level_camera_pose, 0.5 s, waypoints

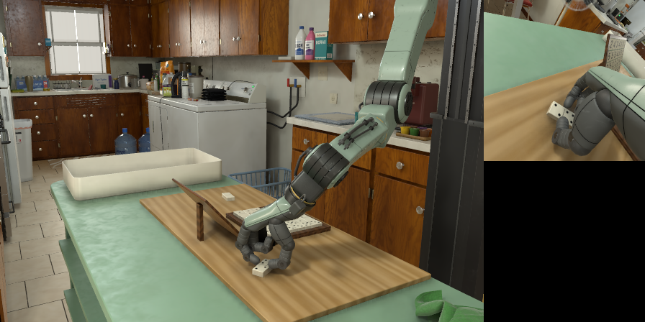R 48 424 857, 1 100 -1, -84 1 55, 10, tips 23 35 129, 24 75 130, 8 52 86, -13 49 76. Camera 446, 0 22 98, 100 0 0
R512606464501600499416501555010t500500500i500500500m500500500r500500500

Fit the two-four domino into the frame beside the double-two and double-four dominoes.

R512596471501600499407501537000t500505498i500495498m500500493r500501495
